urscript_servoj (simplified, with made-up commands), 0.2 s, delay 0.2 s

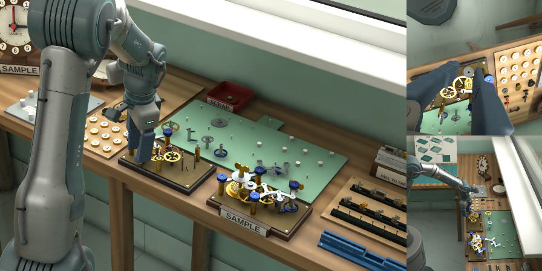R joints -4 17 114 10 42 41, 529 61 49, 12 12 -98, 69 70 17, 32. Torso joints 25. Base. Camera -617 -439 934, 79 24 -56, 32 -95 5
servoj([-0.0654, 0.3000, 1.9847, 0.1730, 0.7286, 0.7183])
rq_move(164)
set_torso([0.025])
set_base([0.000, 0.000, 0.0000])

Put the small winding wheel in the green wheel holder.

servoj([-0.0647, 0.3361, 1.9566, 0.1818, 0.7560, 0.5441])
set_base([0.000, 0.000, -0.0002])
